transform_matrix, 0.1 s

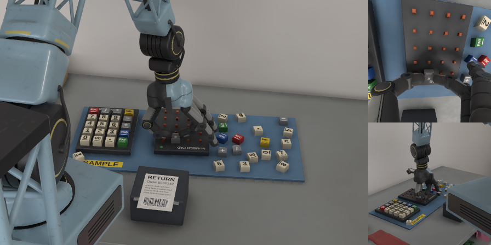R 641 -8 44, 5 -13 -99, 38 -91 14, 16, tips 0 -23 158, 30 97 176, 0 17 160, -30 97 176. Camera -520 -524 998, 75 32 -58, 41 -91 3
matrix: 0.922 0.383 0.049 0.641 0.386 -0.913 -0.129 -0.008 -0.005 0.138 -0.990 0.044; gripper: 0.016; thumb: 0.000 -0.023 0.158; index: 0.030 0.097 0.176; middle: 0.000 0.017 0.160; ring: -0.030 0.097 0.176

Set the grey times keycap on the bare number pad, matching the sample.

matrix: 0.922 0.384 0.049 0.641 0.387 -0.913 -0.129 -0.008 -0.005 0.138 -0.990 0.045; gripper: 0.023; thumb: 0.000 -0.027 0.158; index: 0.030 0.107 0.170; middle: 0.000 0.022 0.160; ring: -0.030 0.107 0.170
